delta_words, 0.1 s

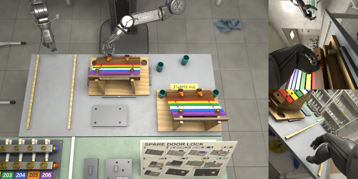R -454 1155 675, 0 100 -10, 20 -10 -97, 30, tips 13 18 104, 20 61 105, 5 61 106, -8 34 56, -18 33 50. L -138 1151 622, -3 63 -78, 92 33 22, 16, tips 13 -23 104, 20 -50 105, 5 -53 104, -9 -36 47, -18 -35 42. Base. Camera 1246, 0 94 34, 100 0 0

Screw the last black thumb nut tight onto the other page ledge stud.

R left 1 tipaway 0 close 1t500500500i500499500m500500500r500500500l499500500 L right 5 down 2 near 2 tipnear 1 cw 24 tipright 29 close 15t499491498i500501500m500503499r500500500l501501501 B500500500
